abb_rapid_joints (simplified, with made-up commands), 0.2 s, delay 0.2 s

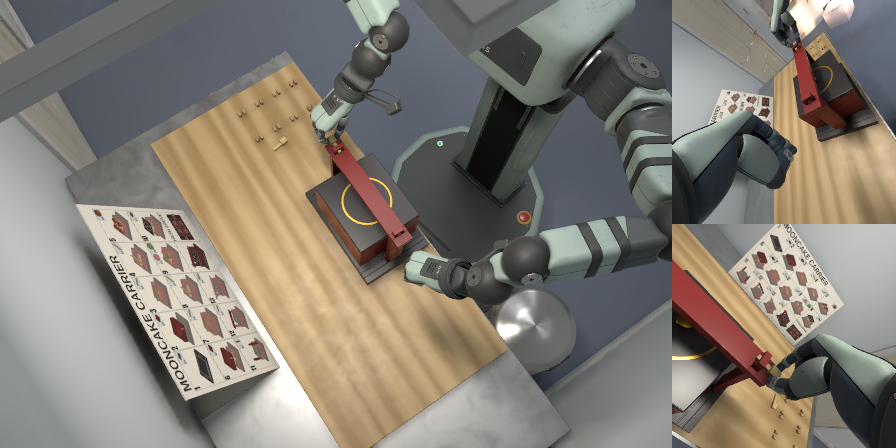R joints 135 22 52 136 66 18 29, 434 -142 203, 3 2 -100, 98 -21 2, 3, tips 14 29 105, 13 51 105, 5 37 55, -8 36 49. L joints 117 50 68 93 51 -32 -107, 518 188 240, 1 0 -100, -29 96 0, 0, tips 18 -37 68, 14 -40 105, 6 -37 62, -9 -34 56. Torso joints 815. Base. Camera 806 310 1351, -21 -26 -94, -72 69 -3
T_ROB_R: MoveAbsJ [134.9,22.4,52.3,136.3,66.2,17.8,28.7], v10, fine, tool0;
T_ROB_R: g_MoveTo 3.0;
T_ROB_R: Set_thumb [13.7,28.6,104.6];
T_ROB_R: Set_index [13.2,51.3,105.0];
T_ROB_R: Set_middle [5.5,37.1,55.5];
T_ROB_R: Set_ring [-8.2,35.8,48.7];
T_ROB_L: MoveAbsJ [116.6,49.5,68.0,93.2,50.6,-32.0,-106.7], v10, fine, tool0;
T_ROB_L: g_MoveTo 0.0;
T_ROB_L: Set_thumb [18.0,-36.8,67.8];
T_ROB_L: Set_index [14.5,-40.0,104.6];
T_ROB_L: Set_middle [5.6,-36.7,62.2];
T_ROB_L: Set_ring [-8.7,-33.5,55.8];
Set_torso [815.3];
Set_base [0.0,0.0,0.0];

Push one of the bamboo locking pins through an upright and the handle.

T_ROB_R: MoveAbsJ [134.2,19.8,53.2,134.8,66.2,17.1,30.2], v60, fine, tool0;
T_ROB_R: g_MoveTo 0.0;
T_ROB_R: Set_thumb [14.6,33.8,102.9];
T_ROB_R: Set_index [13.8,46.3,103.6];
T_ROB_R: Set_middle [5.4,37.0,55.8];
T_ROB_R: Set_ring [-8.2,35.8,48.6];
T_ROB_L: Set_thumb [18.0,-36.9,67.9];
T_ROB_L: Set_index [14.3,-40.7,104.6];
T_ROB_L: Set_middle [5.6,-36.6,62.1];
T_ROB_L: Set_ring [-8.6,-33.4,56.0];
Set_base [0.0,0.1,0.0];
